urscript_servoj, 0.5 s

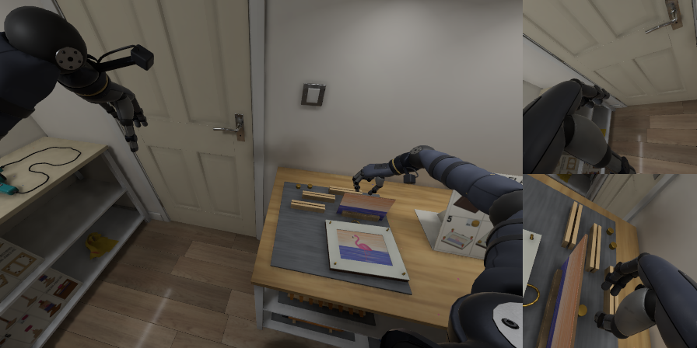R joints 62 69 -77 50 129 -60 -78, 531 -569 115, 0 0 -100, 75 67 0, 30, tips 15 24 125, 24 69 125, 6 69 125, -10 40 66, -22 39 60. L joints 94 32 -64 92 62 -97 52, 609 142 442, 0 0 -100, -100 0 0, 96, tips 15 12 123, 21 -106 124, 4 -106 125, -13 -107 122, -28 -104 102. Torso joints 759. Base. Camera 130 -24 678, 72 -21 -66, -28 -96 0
servoj([1.0739, 1.2046, -1.3404, 0.8671, 2.2570, -1.0496, -1.3636]) # right
rq_move(175) # right
set_thumb([0.015, 0.024, 0.125]) # right
set_index([0.024, 0.069, 0.125]) # right
set_middle([0.006, 0.069, 0.125]) # right
set_ring([-0.010, 0.040, 0.066]) # right
set_little([-0.022, 0.039, 0.060]) # right
servoj([1.6393, 0.5640, -1.1092, 1.6046, 1.0899, -1.6996, 0.8996]) # left
rq_move(0) # left
set_thumb([0.015, 0.012, 0.123]) # left
set_index([0.021, -0.106, 0.124]) # left
set_middle([0.004, -0.106, 0.125]) # left
set_ring([-0.013, -0.107, 0.122]) # left
set_little([-0.028, -0.104, 0.102]) # left
set_torso([0.759])
set_base([0.000, 0.000, 0.0000])

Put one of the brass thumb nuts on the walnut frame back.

servoj([0.9614, 1.0831, -1.2946, 0.6791, 2.3126, -1.0443, -1.5067]) # right
rq_move(174) # right
set_ring([-0.010, 0.040, 0.065]) # right
set_little([-0.021, 0.039, 0.060]) # right
servoj([1.6384, 0.5645, -1.1095, 1.6053, 1.0897, -1.6991, 0.8998]) # left
set_base([0.000, 0.000, 0.0002])
